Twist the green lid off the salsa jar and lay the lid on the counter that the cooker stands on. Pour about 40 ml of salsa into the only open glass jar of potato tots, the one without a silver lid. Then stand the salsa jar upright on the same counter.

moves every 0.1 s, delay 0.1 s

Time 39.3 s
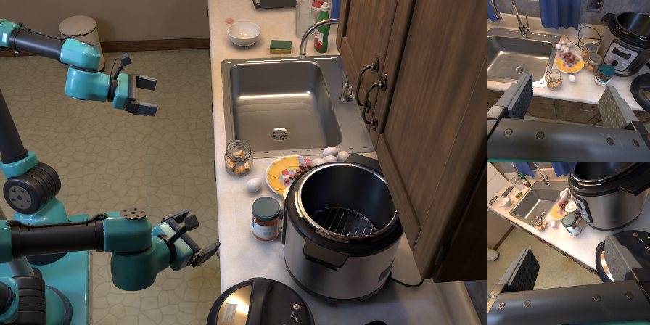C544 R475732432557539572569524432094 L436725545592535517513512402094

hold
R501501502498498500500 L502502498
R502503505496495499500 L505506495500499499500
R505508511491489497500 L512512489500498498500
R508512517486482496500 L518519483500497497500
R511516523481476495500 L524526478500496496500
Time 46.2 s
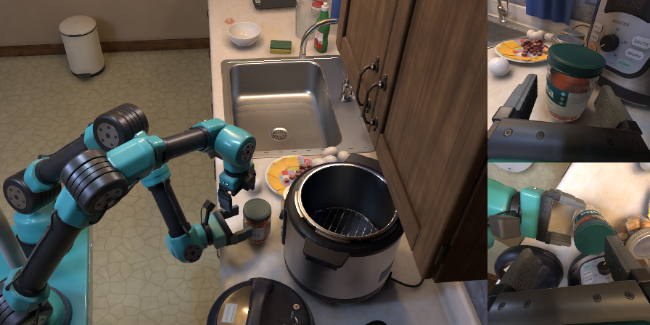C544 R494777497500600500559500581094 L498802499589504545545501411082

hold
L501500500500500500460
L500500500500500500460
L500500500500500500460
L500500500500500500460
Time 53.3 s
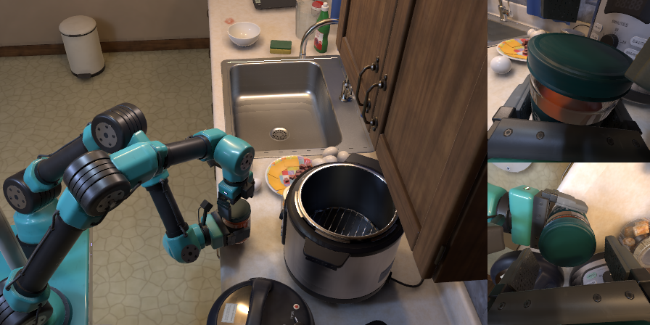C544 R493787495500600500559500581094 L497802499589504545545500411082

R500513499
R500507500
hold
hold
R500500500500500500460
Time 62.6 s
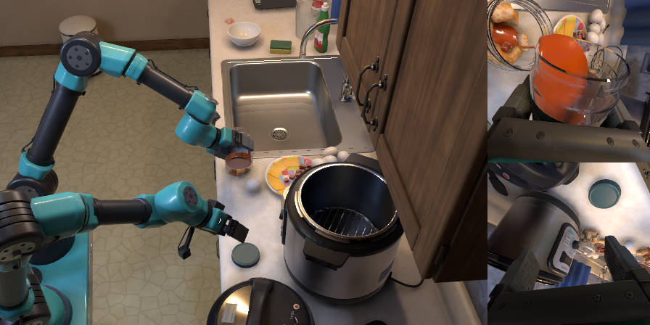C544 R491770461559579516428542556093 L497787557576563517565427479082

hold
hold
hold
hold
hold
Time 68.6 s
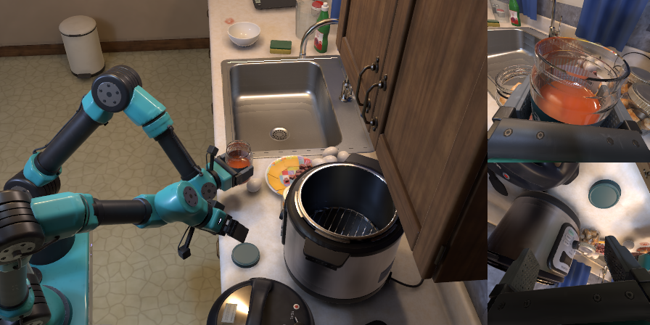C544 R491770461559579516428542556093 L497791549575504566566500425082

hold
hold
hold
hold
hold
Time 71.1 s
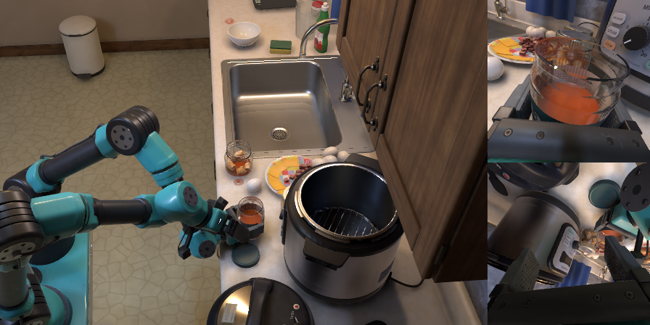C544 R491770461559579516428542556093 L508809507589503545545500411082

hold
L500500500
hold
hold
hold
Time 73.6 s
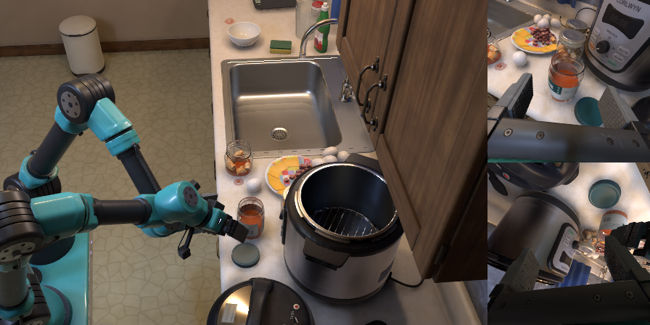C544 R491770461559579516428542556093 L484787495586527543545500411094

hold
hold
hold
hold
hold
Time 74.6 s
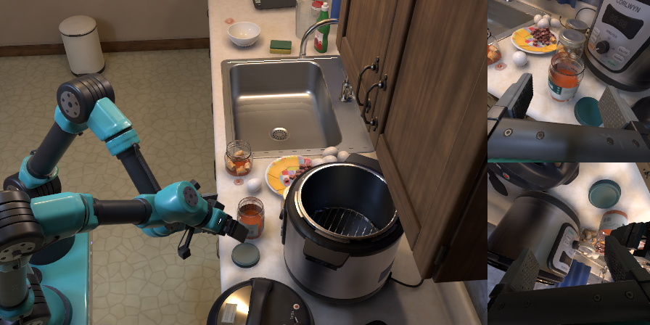C544 R491770461559579516428542556093 L484787495586527543545500411094

hold
hold
hold
hold
hold
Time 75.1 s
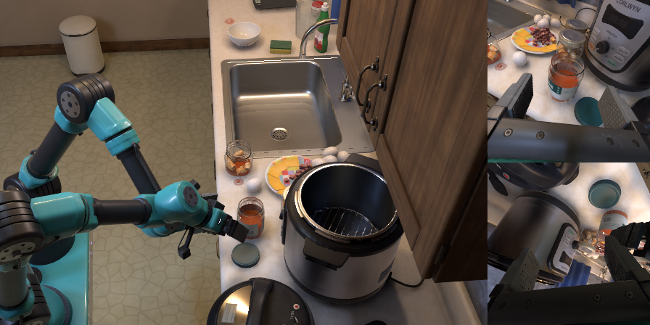C544 R491770461559579516428542556093 L484787495586527543545500411094

done
